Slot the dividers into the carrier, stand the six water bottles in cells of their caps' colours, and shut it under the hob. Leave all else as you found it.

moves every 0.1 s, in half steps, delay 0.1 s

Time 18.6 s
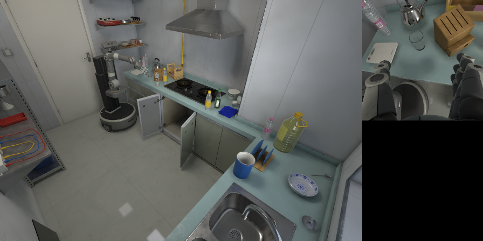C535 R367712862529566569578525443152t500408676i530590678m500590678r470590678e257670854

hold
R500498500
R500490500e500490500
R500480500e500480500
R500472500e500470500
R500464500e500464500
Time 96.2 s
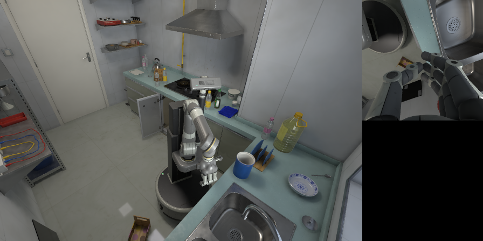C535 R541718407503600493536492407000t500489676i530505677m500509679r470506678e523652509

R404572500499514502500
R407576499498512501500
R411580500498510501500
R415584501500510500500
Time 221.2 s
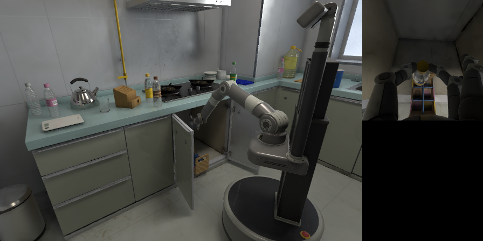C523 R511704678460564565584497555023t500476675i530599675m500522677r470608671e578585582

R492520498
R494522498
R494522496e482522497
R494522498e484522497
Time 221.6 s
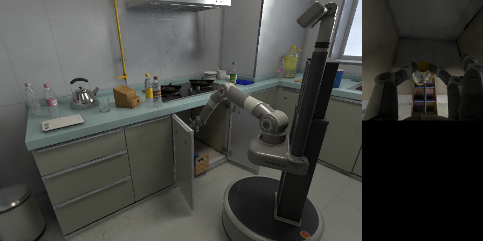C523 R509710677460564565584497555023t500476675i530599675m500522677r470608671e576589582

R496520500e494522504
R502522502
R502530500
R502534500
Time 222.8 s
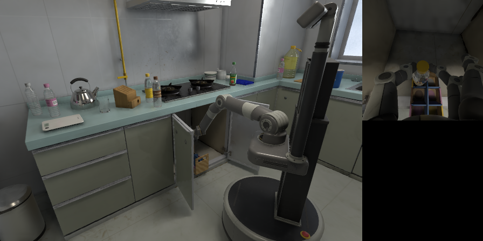C523 R509736678460564565584497555023t500476675i530599675m500522677r470608671e574615585

R500554496
R500538498
R500526498
R500510498
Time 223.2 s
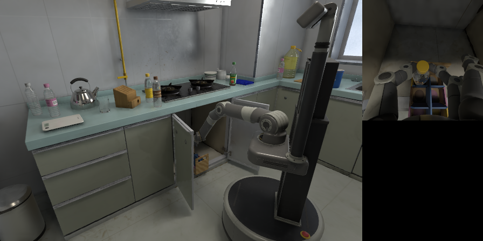C523 R509748677460564565584497555023t500476675i530599675m500522677r470608671e574625585

hold
hold
hold
R500498500t500519493i500499500m500472488
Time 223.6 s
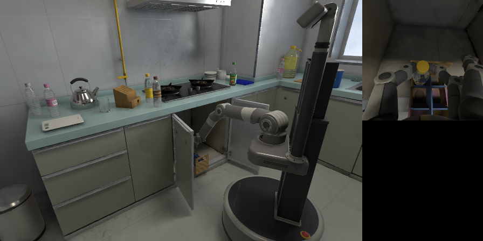C523 R509749677460564565584497555023t500476675i530599675m500522677r470608671e574626585

Rt500506498m500490497
Rt500499500i500501500m500501500
Rt500498500i500501500m500502500
Rt500497500m500502500
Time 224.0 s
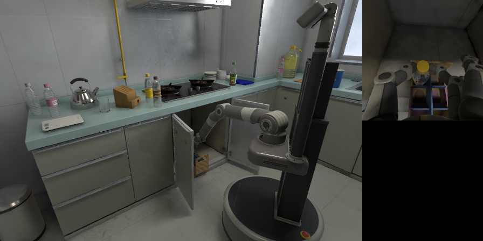C523 R509749677460564565584497555027t500474675i530600675m500525678r470608671e574626584

Rt500496500m500503500
Rt500494500i500512493m500504500r500508494
Rt500494500i500518488r500507495
Rt500497500i500517488m500503500r500513490
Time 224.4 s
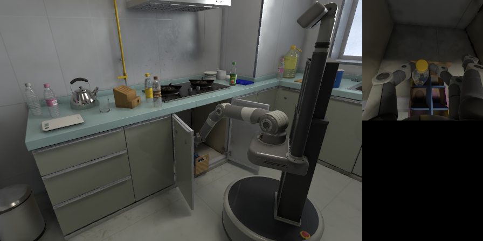C523 R509748677460564565584497555034t500470676i530602674m500527678r470609670e574626585

Rt500499500i500514489
R500498500t500501500r500506495
R502486498i500506495r500505495
R502470496r500504496
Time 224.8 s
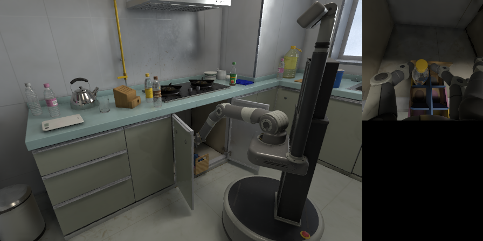C523 R509748677460564565584497555040t500467676i530621660m500530678r470620661e574626585

R502456496r500504496
R504452492t500497500i500501499m500503499
R509450486
R513450477498500498500t500496500m500504500
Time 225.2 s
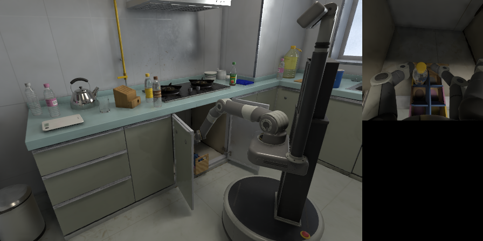C523 R510740676459564566584497555040t500467676i530624657m500531678r470624657e574616585

R522438461494498496500e500410492
R529424447492496496500
R532418434490496493500
R534420424488494491500
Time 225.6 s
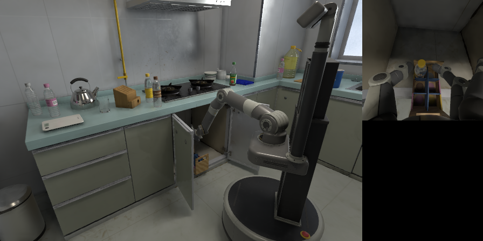C523 R516724666460567562583497556047t500464676i530625657m500534678r470624657e577589583

R532420420487492489500
R534424418485490487500
R531424416483490487500
R531422416483490487500
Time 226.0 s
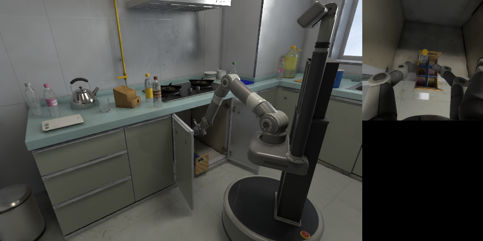C523 R523706647462576553579496562047t500464676i530625657m500534678r470624657e582564573

R528420417485490487500
R524416421485490487500
R520412425487490487500
R516406431489492489500
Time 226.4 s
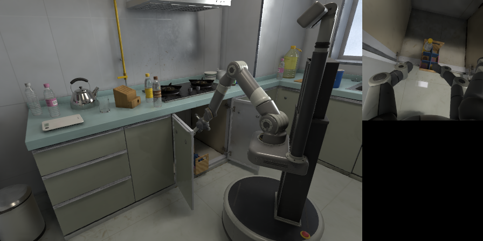C523 R529688629466584542573496568048t500464676i530625657m500534678r470624657e588544557

R509400438488492491500
R507396446490492491500
R500390454494494494500
R494386462496494496500
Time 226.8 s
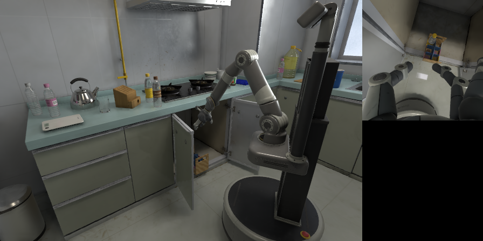C523 R532669617469588536570496572048t500464676i530625657m500534678r470624657e594532543

R490384469498494498500
R485384473500496500500
R481384477502498502500
R479384481502498504500
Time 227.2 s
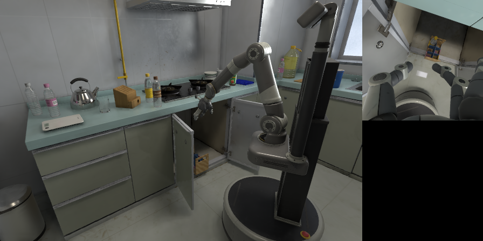C523 R530643609468589534567496574048t500464676i530625657m500534678r470624657e603523525

R479384483504498504500
R477382485504498504500
R475384485506496506500
R475384487508496508500
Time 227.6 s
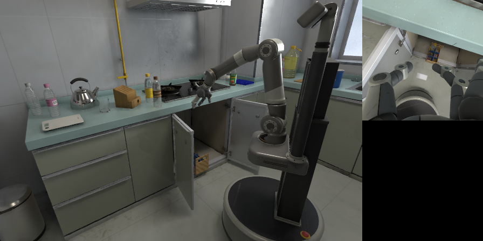C523 R525614604464586537566496575048t500464676i530625657m500534678r470624657e616519512

R475384485507498510500
R473386485507498510500
R473388483507498510500
R475388481509498511500
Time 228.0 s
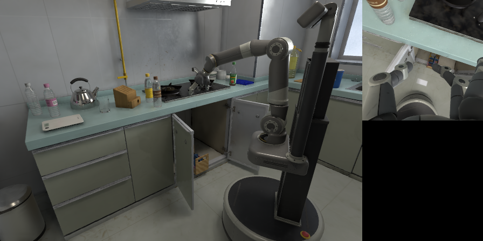C523 R519588601457580541565496576048t500464676i530625657m500534678r470624657e622518507

R475388479509498513500
R475390479509496515500
R479396479511496513500
R481406477509498513500
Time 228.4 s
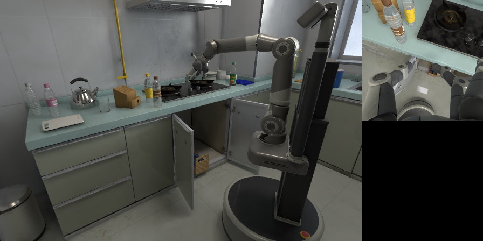C523 R514566597450574545564497577048t500464676i530625657m500534678r470624657e626518504

R485430481507498510500
R491454489506498506500
R496476496504498504500
R498492498
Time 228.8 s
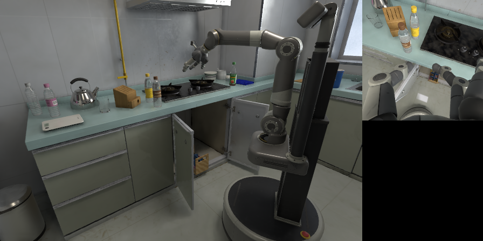C523 R511549593444567549563496578048t500463676i530625657m500534678r470624657e629518501

R500500500
hold
hold
hold
B500500502
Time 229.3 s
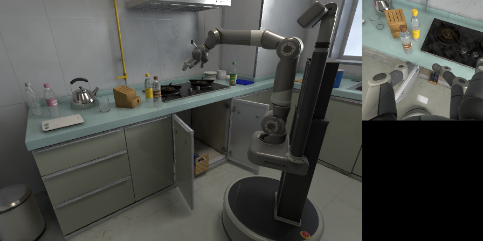C523 R511549593443566549563497578048t500464676i530625657m500534678r470624657e629518501

B501500507
B502500514
B503500522
R498500498 B504500530
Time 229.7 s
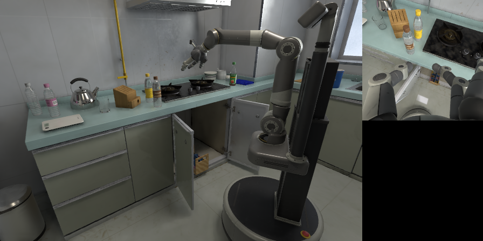C523 R507549588441566546560497580048t500464676i530625657m500534678r470624657e628518501

B506500536
B507500543
B508500550
B509500556
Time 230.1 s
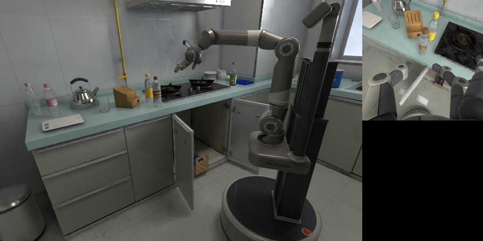C523 R494549572436566539549497587048t500464676i530625657m500534678r470624657e625518501

R500500498 B510501561
B511501567
B511501571
B512501575
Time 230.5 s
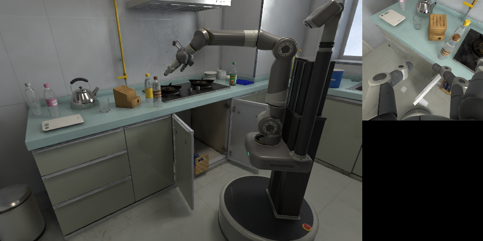C523 R480549548431566528534497594048t500464676i530625657m500534678r470624657e622518500

B513501579
R498500500 B513501582
B513501584
B514501585
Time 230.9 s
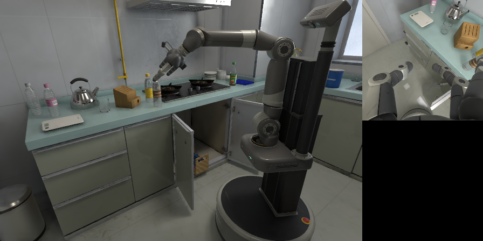C523 R467549511426566511512497599048t500464676i530625657m500534678r470624657e616518498

B514501586
B514501587
R502498498 B514501586
B514501585
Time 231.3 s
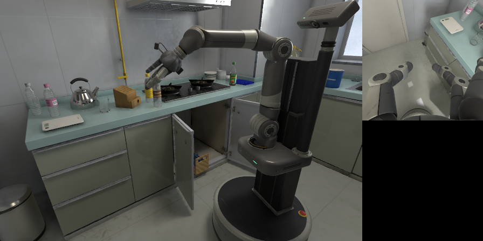C523 R464549464426566490483497599048t500464676i530625657m500534678r470624657e610518492

R500500500 B513501583
B513501580
B513501577
B512501573
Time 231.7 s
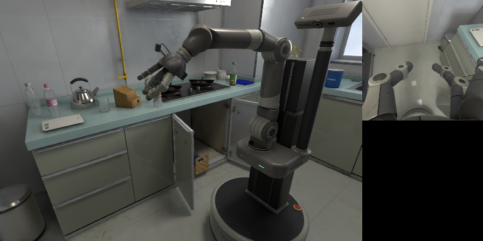C523 R471549425431566472460496592048t500464676i530625657m500534678r470624657e607518487

B511501569
B510501563
B509501557
R500500502 B509501551
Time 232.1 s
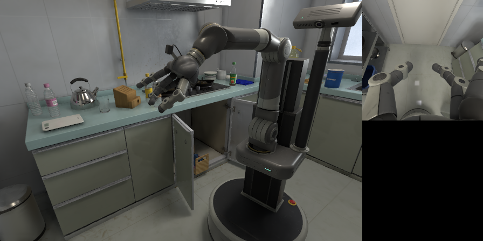C523 R482549398436566461445496583048t500463676i530625657m500534678r470624657e605518484

B508501545
R498500502 B507500538
B505500531
B504500524
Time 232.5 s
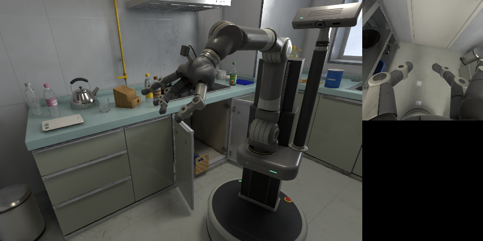C523 R494549380442566453434496575048t500463676i530625657m500534678r470624657e604518480

B503500517
R498500502 B502500509
hold
B503500496
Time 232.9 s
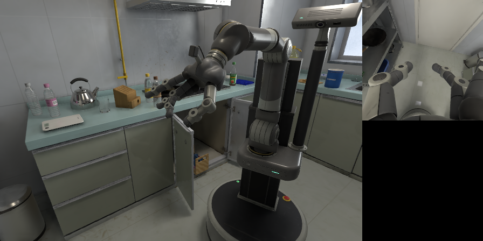C523 R498549374444566450431496572048t500463676i530625657m500534678r470624657e604518479

B508500490
B514500485
B519500481
B524500476
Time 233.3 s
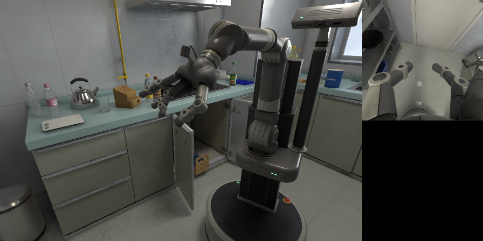C523 R490549374442566453434497575048t500463676i530625657m500534678r470624657e600518474

R498500500 B529500471
B533499466
B538499460
B542499457
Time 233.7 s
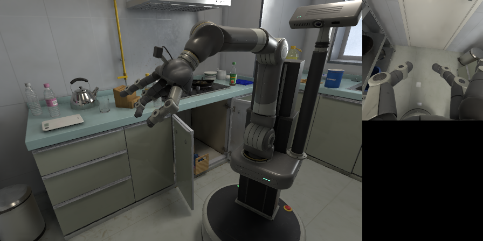C523 R472549376438566458442496581048t500463676i530625657m500534678r470624657e593518467

B546498452
R500500502 B550498446
B554497444
B557497440
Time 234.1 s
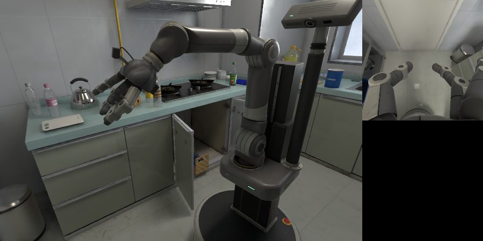C523 R444549381432566468455497589048t500463676i530625657m500534678r470624657e578518453

B560497437
B563496434
B565496431
B567496430
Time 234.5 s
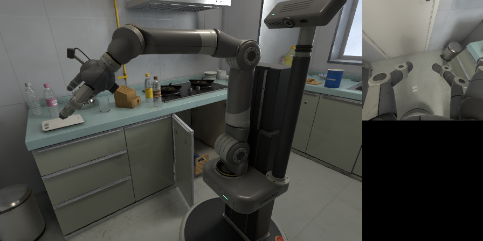C523 R404549398427566485476497597048t500463676i530625657m500534678r470624657e548518436

R500500502 B568495428
B570495425
B571495427
B572495426
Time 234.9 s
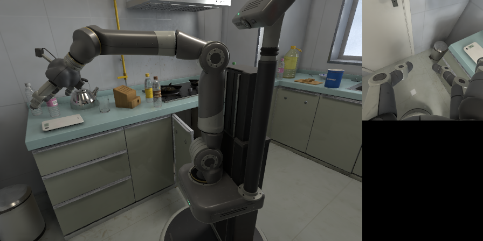C523 R373549421425566500496497600048t500463676i530625657m500534678r470624657e526518429

B572494425
B572494425
B571494427
B570495428
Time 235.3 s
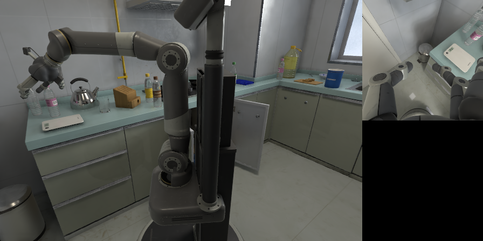C523 R340549459428566520523496597048t500463676i530625657m500534678r470624657e485518426

B569495429
B568495430
B566495432
B563495435
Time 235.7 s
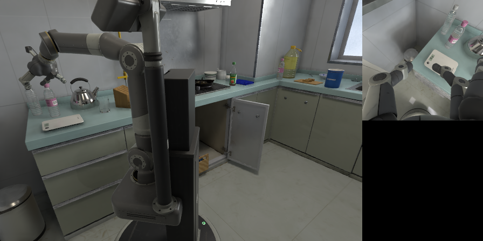C523 R322549492433566533542497591048t500463676i530625657m500534678r470624657e462518430

B560495438
B558496442
R500500500 B554496447
B551497450
